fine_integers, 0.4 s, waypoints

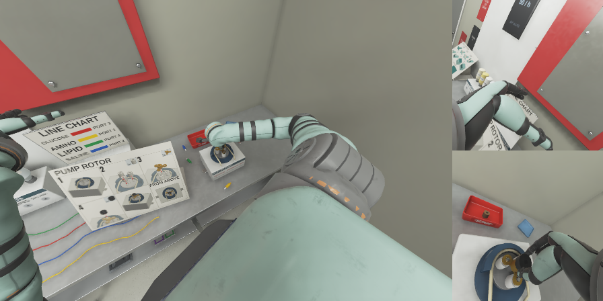R 402 -379 154, 0 0 -100, 53 -85 -1, 12, tips 8 23 104, 13 56 105, 6 38 52. L 507 45 522, 62 -75 -22, -76 -65 8, 81, tips 13 10 103, 18 -89 104, 3 -89 105. Base. Head -45 52. Camera 47 -56 725, 44 -44 -79, -71 -71 0
40249,-37866,15360,-30158,-8612,10,1192,783,2257,10382,1345,5597,10514,575,3820,5226,50736,4463,52227,19184,-8093,14856,8060,1271,1027,10333,1783,-8897,10428,342,-8945,10526,0,0,0,-7839,9029

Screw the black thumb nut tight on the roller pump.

40179,-37785,15373,-28450,-13303,88,1363,732,2076,10395,1408,5783,10530,573,3822,5217,50760,4552,52204,19176,-8077,14855,8060,1269,1025,10334,1784,-8896,10429,342,-8945,10527,5,1,1,-7824,9014
